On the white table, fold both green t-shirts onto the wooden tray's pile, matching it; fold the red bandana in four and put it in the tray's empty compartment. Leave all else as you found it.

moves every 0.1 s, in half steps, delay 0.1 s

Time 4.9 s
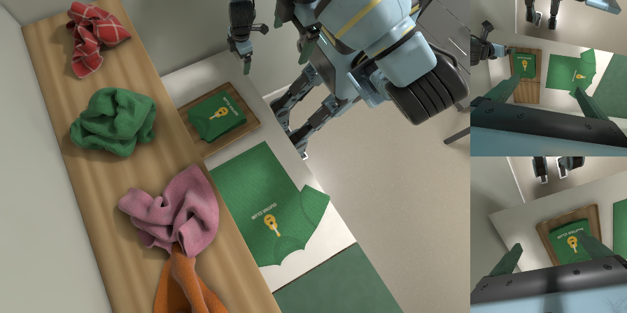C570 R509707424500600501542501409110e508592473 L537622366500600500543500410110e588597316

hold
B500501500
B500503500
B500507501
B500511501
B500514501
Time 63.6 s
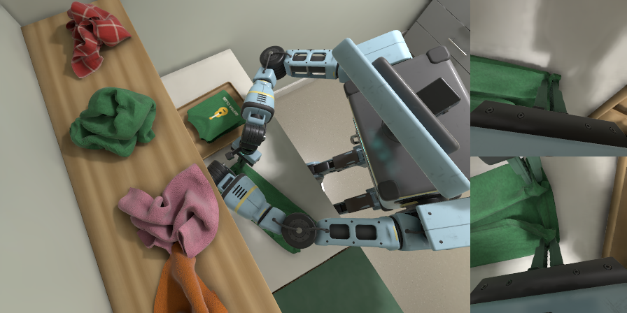C570 R511758335483597482426500567007e542702419 L491758311504600505426499567007e550692264

hold
L498508499
R500506500
R500506500500500500497
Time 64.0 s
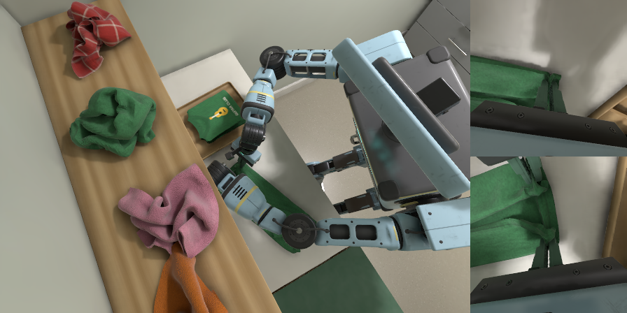C570 R511758335484597482426500567005e542702418 L491758311504600505426499567006e550692264

R500508500
L501506498
hold
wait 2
R500492500501500503500 L498492499499500502500
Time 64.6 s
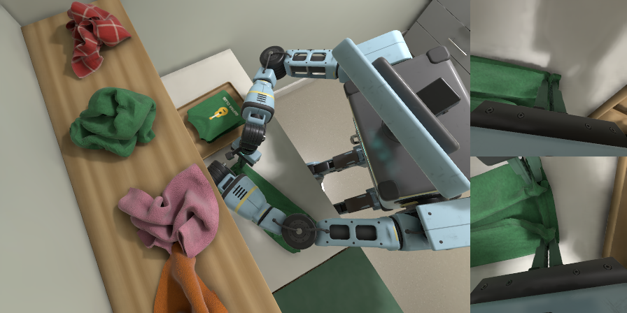C570 R511758335484597481426500567005e542702419 L491758311504600505426499567006e550692263

R502476501502500505500 L500474500498500504500
R500456500500500509500 L501456498498500508500
R503444499499500511500 L504444497499500511500
R505440498501500512500 L504440495499500511500
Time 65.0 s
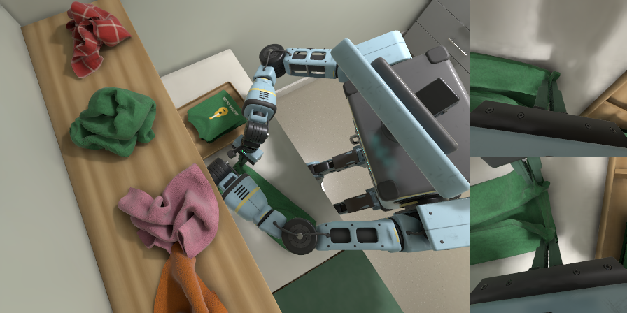C570 R511751334479596482426496567005e542701419 L491751311499600504426497567006e549689260

R506440496501500512500 L506440496499498511500
R509440495501500512500 L507442494501498512500
R510442494501500512500 L509442491501500512500
R513444491504500511500 L511442490501500512500
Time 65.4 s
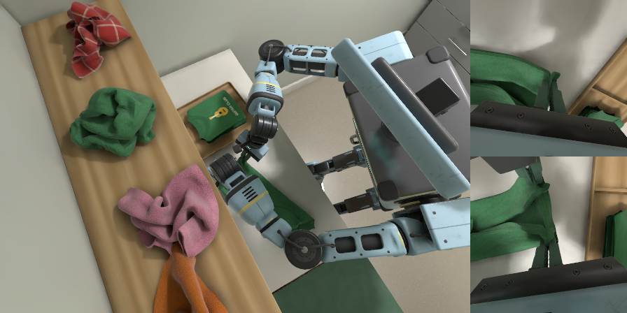C570 R513738334471594482426490567005e540696420 L492738310491599505426490566006e549683252

R515444487504498511500 L514442489501498512500
R517444483504498511500 L516446485502498510500
R518448484504500511500 L517448482502500510500
R519448483504500511500e483468474 L520450481502500510500
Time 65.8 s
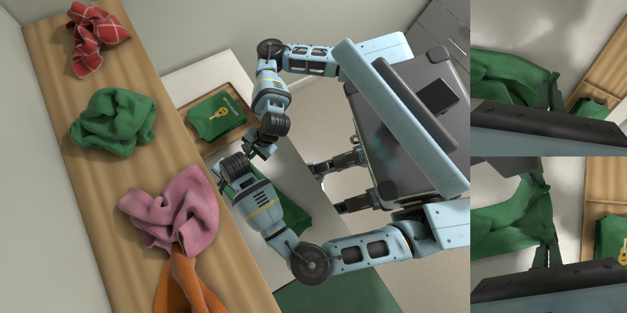C570 R516726331463592484427482566005e537690416 L495726307482598506427483566006e550678243

R520452481502498510500e485468471 L520450481501498512500
R517462483501498507500 L517462483500498509500
R511474490502500505500 L511474490502500505500
R506486496 L504488495
